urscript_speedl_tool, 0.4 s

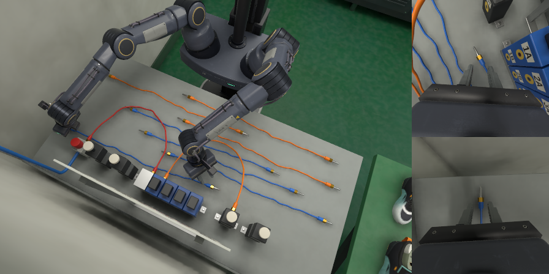R -571 1014 422, -36 92 15, 38 0 92, 34. L 5 998 201, 24 91 -33, -81 0 -59, 34. Base. Camera 1060, 0 94 35, 100 0 0

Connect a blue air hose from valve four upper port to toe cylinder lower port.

speedl(in_tool([0.000, 0.000, 0.000, 0.00, 0.00, 0.00]), a=5) # right
rq_move(177) # right
speedl(in_tool([0.014, 0.014, 0.030, 0.29, -0.04, -0.68]), a=5) # left
rq_move(177) # left
set_base([0.000, 0.000, 0.000])
